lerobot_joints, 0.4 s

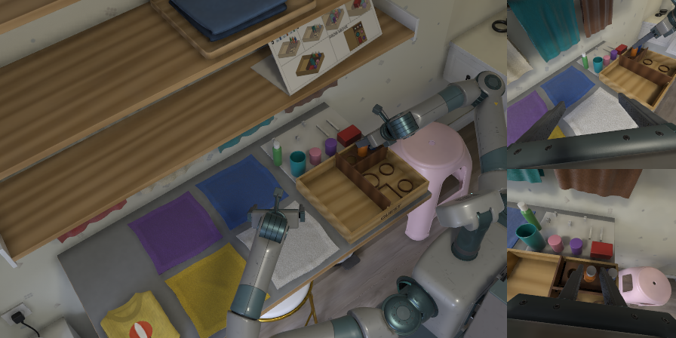R joints 112 48 -91 130 -105 91 -92, 588 -224 122, 59 -7 -80, -11 -99 0, 40. L joints 106 69 -67 126 -77 72 -161, 532 244 230, 51 -50 -70, -70 -71 0, 128. Torso joints 548. Base. Camera -200 830 1588, 52 -36 -78, -66 -75 -8
{"right_j1.pos": 112.3, "right_j2.pos": 48.1, "right_j3.pos": -90.9, "right_j4.pos": 130.4, "right_j5.pos": -105.4, "right_j6.pos": 91.2, "right_j7.pos": -91.9, "right_grip.pos": 31, "left_j1.pos": 105.6, "left_j2.pos": 68.8, "left_j3.pos": -66.8, "left_j4.pos": 125.5, "left_j5.pos": -76.6, "left_j6.pos": 72.5, "left_j7.pos": -161.0, "left_grip.pos": 100, "t1.pos": 547.9, "forward.pos": 0.0, "left.pos": 0.0, "turn_left.pos": 0.0}

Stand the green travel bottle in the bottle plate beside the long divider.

{"right_j1.pos": 114.5, "right_j2.pos": 43.3, "right_j3.pos": -89.1, "right_j4.pos": 126.9, "right_j5.pos": -102.0, "right_j6.pos": 93.2, "right_j7.pos": -91.1, "right_grip.pos": 31, "left_j1.pos": 105.5, "left_j2.pos": 68.8, "left_j3.pos": -66.8, "left_j4.pos": 125.5, "left_j5.pos": -76.6, "left_j6.pos": 72.5, "left_j7.pos": -161.0, "left_grip.pos": 100, "t1.pos": 547.9, "forward.pos": -0.1, "left.pos": 0.0, "turn_left.pos": 0.0}
